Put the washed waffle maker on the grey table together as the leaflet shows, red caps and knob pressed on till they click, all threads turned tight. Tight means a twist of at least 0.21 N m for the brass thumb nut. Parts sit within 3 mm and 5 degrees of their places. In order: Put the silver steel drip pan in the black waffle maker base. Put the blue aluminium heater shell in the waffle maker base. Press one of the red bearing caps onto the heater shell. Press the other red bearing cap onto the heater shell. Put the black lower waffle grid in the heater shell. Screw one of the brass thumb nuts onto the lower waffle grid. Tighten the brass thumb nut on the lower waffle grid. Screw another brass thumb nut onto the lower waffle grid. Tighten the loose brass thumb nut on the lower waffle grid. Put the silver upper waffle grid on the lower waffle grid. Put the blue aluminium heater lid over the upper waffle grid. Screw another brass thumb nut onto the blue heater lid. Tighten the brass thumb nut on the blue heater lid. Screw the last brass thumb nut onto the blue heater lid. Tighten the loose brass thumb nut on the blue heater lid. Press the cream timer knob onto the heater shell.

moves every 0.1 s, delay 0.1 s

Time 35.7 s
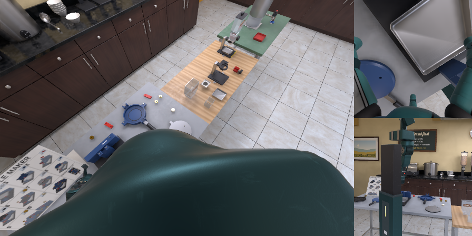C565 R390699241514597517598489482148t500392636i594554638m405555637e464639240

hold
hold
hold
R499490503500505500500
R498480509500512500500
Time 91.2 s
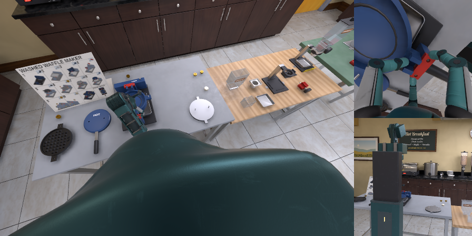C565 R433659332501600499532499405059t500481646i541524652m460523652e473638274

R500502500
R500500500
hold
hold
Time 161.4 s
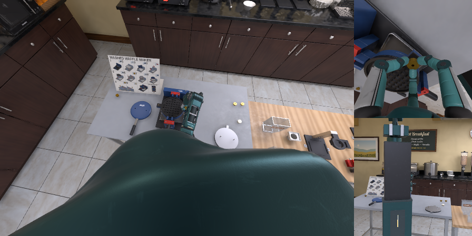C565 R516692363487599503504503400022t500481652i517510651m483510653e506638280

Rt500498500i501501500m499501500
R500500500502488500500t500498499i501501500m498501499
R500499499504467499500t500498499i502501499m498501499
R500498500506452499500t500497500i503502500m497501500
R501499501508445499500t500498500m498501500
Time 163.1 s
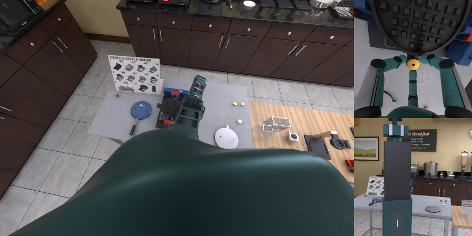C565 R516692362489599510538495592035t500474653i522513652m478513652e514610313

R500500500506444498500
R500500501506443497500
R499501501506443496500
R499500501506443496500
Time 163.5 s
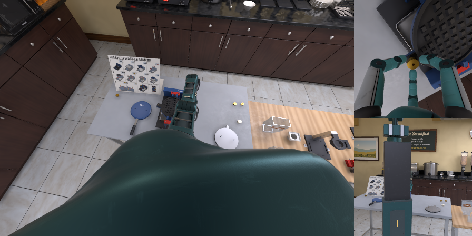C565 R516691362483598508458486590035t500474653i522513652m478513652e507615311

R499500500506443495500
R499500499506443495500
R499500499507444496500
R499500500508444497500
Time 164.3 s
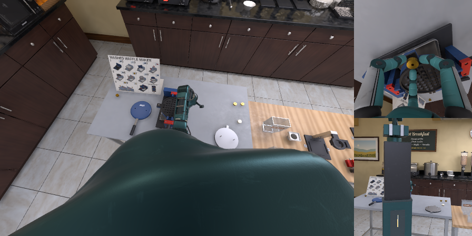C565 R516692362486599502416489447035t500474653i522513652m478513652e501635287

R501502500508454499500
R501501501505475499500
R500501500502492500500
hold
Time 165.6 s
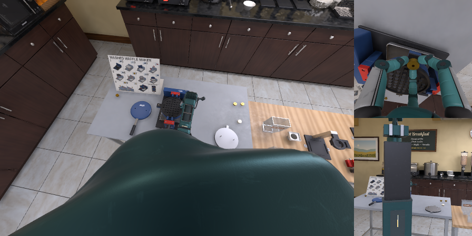C565 R516692363486599503464498407026t500480653i519511653m481511652e503638280

R499500499497518501500t500515493i482489490m518490490
R499499499494538501500i484491492m516491492
R499499500492551501500t500513494m515491492
R499499500492556501500t500514493i484491491m516491491
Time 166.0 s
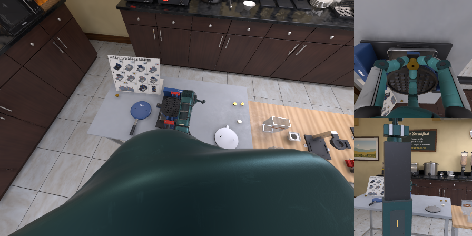C565 R516693362486599502433492426022t500481652i517510651m483510651e502637282

R499499500492557501500
R499499500492558502500
R499499500492558503500i484490491
R499500500492557503500
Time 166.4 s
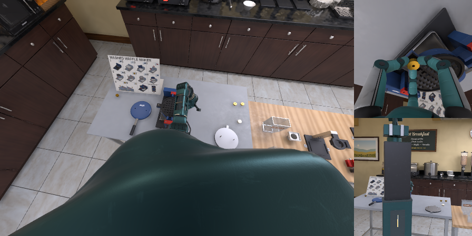C565 R516693363485599504401485500022t500481651i517510652m483510651e500631293

R499499500492557504500
R499499500493557505500
R499499500494558505500
R499499500494558504500
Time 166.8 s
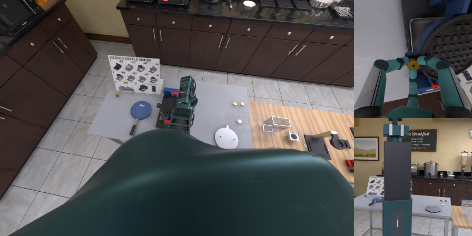C565 R516693363484598507435484574022t500481651i517510652m484509651e504620307

R499499500494558504500i483489490m514491492
R498499500494557503500
R498499500493557503500
R499499501492557504500
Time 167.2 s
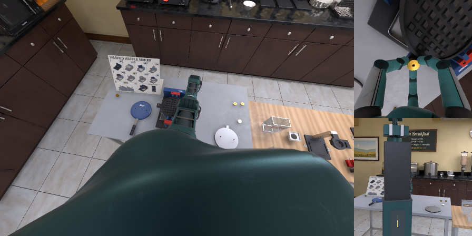C565 R516693362489599511512491599022t500481651i517510652m484509650e510611313

R499499501491557504500
R499499501490556504500i484489490m514491493
R500500501491556505500i484489490m514491493
R500500501492557506500i484489490m514491493
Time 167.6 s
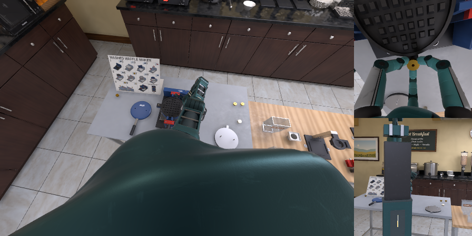C565 R516693363492600505581504558021t500481652i517510651m484509650e516611312

R500500501492557506500t500514494i485489491m514491493
R500500500493557505500i485489491m514491493
R500500500493556504500i485489491m514490493
R500500500493556503500t500515493i486490492m514490493
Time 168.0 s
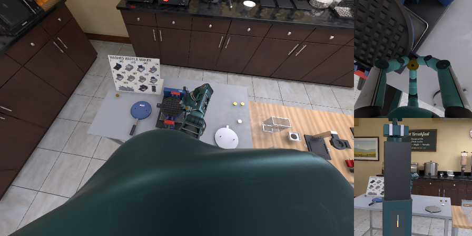C565 R516692363488599502597512478022t500481652i516509651m483510651e517624299

R499501500493557502500i486489492m514490492
R499501499493557502500i486490492m515489492
R499500499493556502500i486490492m515489491
R499501499493554502500i486489492m515489491
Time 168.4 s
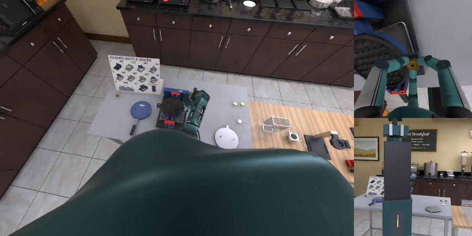C565 R516692363486599502549509413021t500481652i516509651m483510651e511634285

R499500500495540501500i486489492m515489491
R499500500498520500500i486489492m515489491
Ri486489492m515489491
Ri486489492m515489491
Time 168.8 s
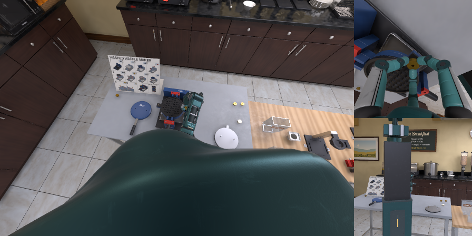C565 R516692363486599503503504400022t500481652i516509651m483510652e506638280

Rt500513493i487490492m514489491
Rt500506497i493495497m507495496
Rt500499500i499500500m500500501
Ri501500500m499501500
Rt500498500i501501500m499501500
R499500500501486500500t500498500i501501500m498501499
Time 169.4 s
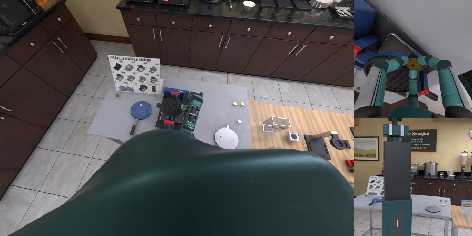C565 R516692363487599503504504400025t500479652i518510651m481511652e506638280

R500499499504465499500t500497500i502501500m497502500
R501498500506450499500t500497500i502501500m498501500
R501498501508445499500i502501499
R501499501508444499500i501501500
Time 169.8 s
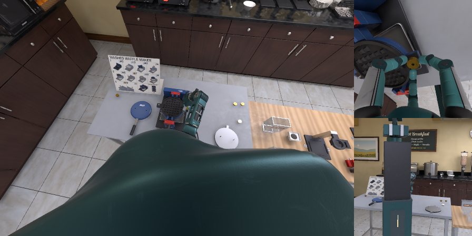C565 R516692363487599502554509416031t500476652i520512652m479512652e509636283

R500500500508443499500t500499500m499501500
R500500500507443498500t500498500i501501501
R500500501507443497500
R500499501507443496500m499501501
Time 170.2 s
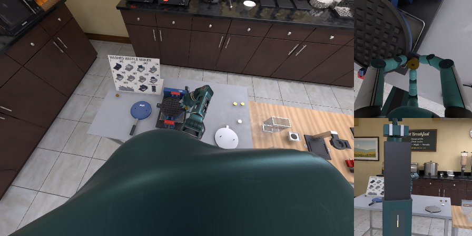C565 R516692362488599503598513484034t500474652i522512652m478512652e516627296

R499499500508443495500
R499499499509444495500
R499499499509444496500
R500499499509444496500
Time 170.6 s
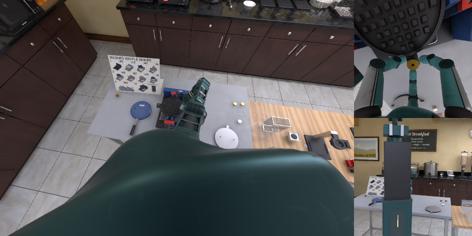C565 R516692362491599507578503563035t500474652i522513652m477513653e517614309

R500499500509444497500i501500501
R500500500508443498500
R500500501507443498500
R500500500506443497500
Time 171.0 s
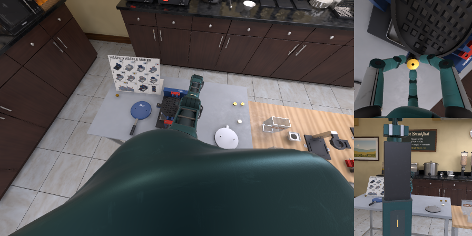C565 R516692362486599510506491599036t500474652i523513653m477513653e512610314

R499500501506444497500
R499501500506443497500
R499500500505443496500
R499500500506443495500
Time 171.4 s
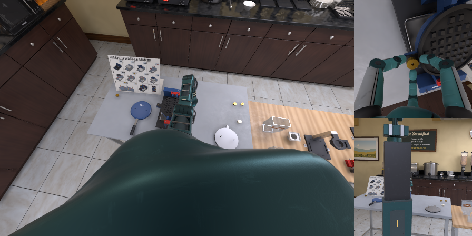C565 R516692362483598505431484570036t500474652i523513653m477513653e505617309

R499500501507443495500
R500501499508443496500
R500500499508444497500
R500501499508444498500
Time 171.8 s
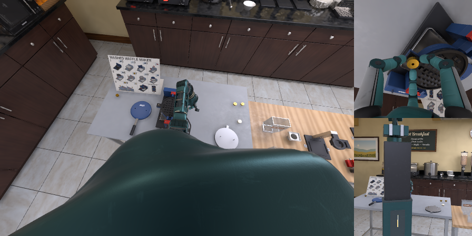C565 R516692363486599502401486494036t500474652i523513653m477513653e501629296

R500501499508444498500
R500502499509444499500
R500502500508445499500
R501502500507456499500
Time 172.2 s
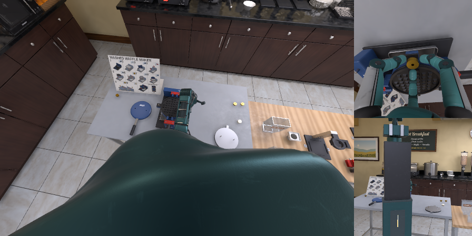C565 R516692362486599502437493422036t500474652i523513653m477513653e502636284

R501501500505477500500
hold
hold
R499500500500500500500
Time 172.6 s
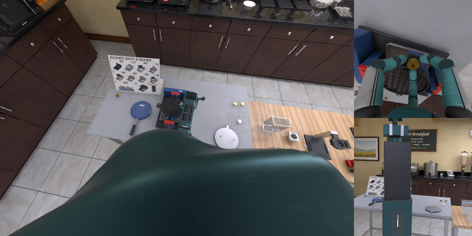C565 R516692363486599503464498407036t500474652i523513653m477513653e503638280

Rt500504501i495497500m505497500
hold
R500500500499501500500t500505500i495497499m505497499
Ri498499499m502499499
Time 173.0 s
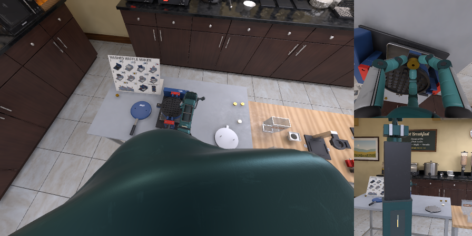C565 R516692363487599503464498407028t500477653i519511653m481511653e503638280

R500501500500500500500t500504498i494497497m505497497
Rt500508497i489493495m510494495
R500500500499510500500
R500500500495530501500t500508496i488493494m511493494
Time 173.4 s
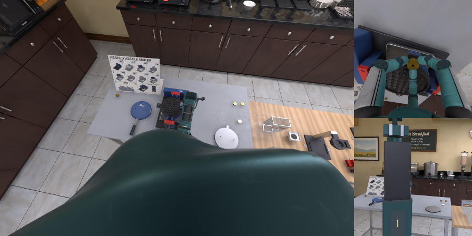C565 R516693362487599503462497408023t500480652i517510652m483510652e503638280

R500500500493547502500t500509496i488493494m512493494
R499500500492554501500i487493493m513492493
R499499500492556501500t500511495i485491492m515491492
R500499500492557501500t500512494i483490490m516490491
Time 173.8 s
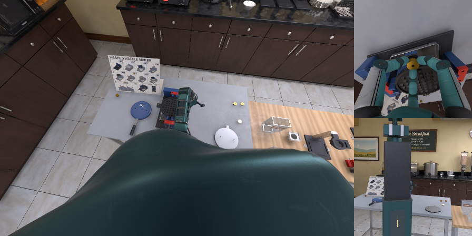C565 R516693362486599502413489452022t500480651i517510652m483510651e501636285

R500499500492558502500t500513494m517490491
R500499500492557503500
R500499500493556504500i482490490
R500499500494557505500t500511495i484491491m515491492
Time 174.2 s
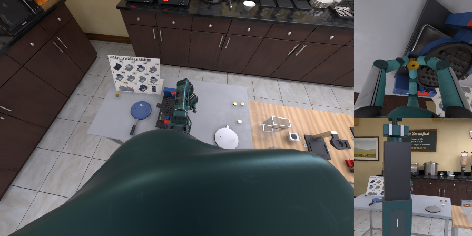C565 R516693362485599504407485533022t500481651i517510652m484509651e501627299

R500499500494557505500t500508497i487492493m512493494
R499499499494556504500t500510496i485491492m513492493
R499499499494557503500t500511496i484491491m514492493
R499500499494557503500t500513494i482490489m516491491
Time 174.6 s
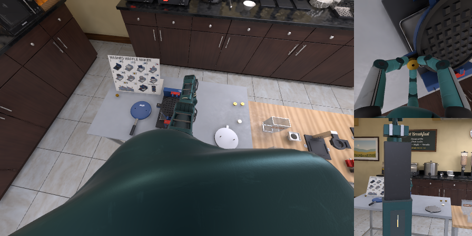C565 R516693363485598509464486592022t500480652i517510652m484509651e506615311

R499500499494556503500
R499499500492557503500
R499499500491557503500m515491492
R499499501491556504500
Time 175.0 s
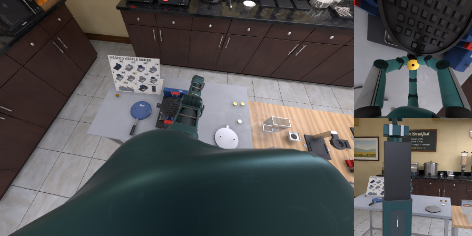C565 R516692363490599509544496590022t500480652i517510652m484509651e513608315

R499500501491556504500
R499500501491557505500
R500500500492557506500i484490491m515490492
R499500501493557505500
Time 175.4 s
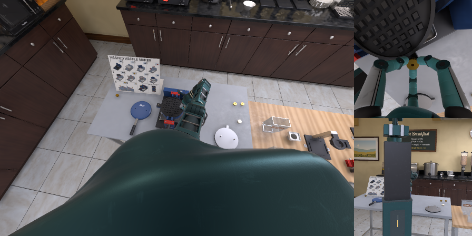C565 R516692363490599503596509528021t500480652i516509651m484509651e517615309

R499500500493556504500
R499500500494556504500
R499501500494557503500
R499501500493557502500m516489491
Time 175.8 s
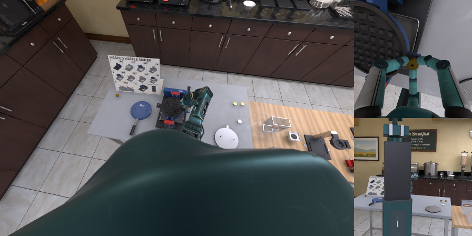C565 R516692362487599502584512448022t500480652i516509651m484509651e515629293

R499500500493556501500i485490492m516489491
R499501500493556501500i485490492m516489491
R499501501494548501500i485490492m516489491
R499500501497528500500i485490492m516489491
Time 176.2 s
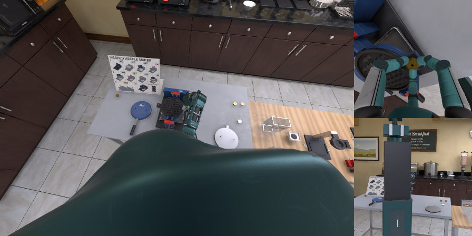C565 R516693362486599502520505402022t500480652i516509651m483510652e508637282

Ri485490492m516488490
Ri485490492m516488490
R499500501500500500500i485490492m516488490
Ri485490492m516488490
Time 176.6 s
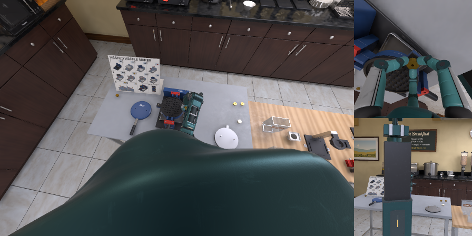C565 R516692363486599503504504400022t500480651i516509651m483510652e506638280

Ri485490492m516488490
R499500500500500500500i485490492m516488490
Ri485490492m516488490
Ri485490492m516488490
Ri485490492m516488490
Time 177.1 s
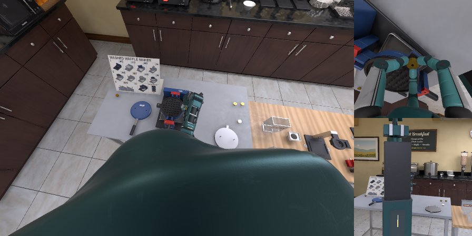C565 R516692362486599504503504400022t500480651i516509651m484509652e506638279

Rt500510495i488492494m512491492
Rt500503499i496497499m504497498
R499501501499499499500t500499500i501500500m499500500
Rt500499500m499501500
R500501500500495499500t500498500i501501500m499501500
R500500500502477499500t500497500i501501500m498501500
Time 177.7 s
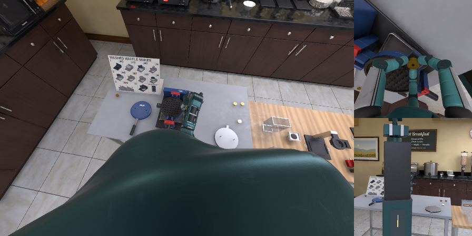C565 R516692363486599503504504400026t500479652i518511652m482510652e506638280

R500499500505457499500t500497500i502501500m497501500
R501498501507447498500i501501499
R501499501508445499500
R501499501508444499500i501501500m498501500
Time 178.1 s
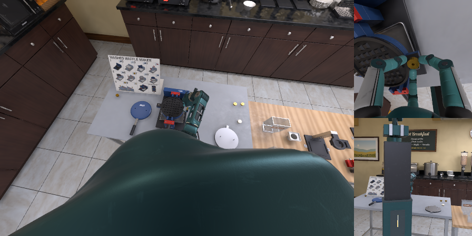C565 R516692362487599502561510421031t500476652i520512651m480512652e510635284

R501500500507444499500
R500500500507445498500t500499500
R500499500507445497500i501501501m499501500
R499499500507445496500
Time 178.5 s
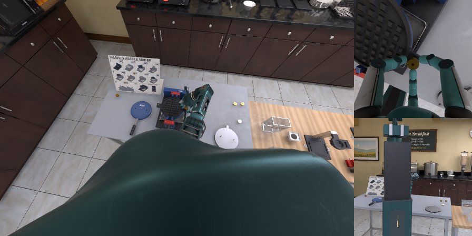C565 R516692362487599503599513491033t500475652i521512652m478513652e516625297

R499499500508445495500
R499499500509445495500i501501500
R499499500509445496500
R499499500509444497500t500499501
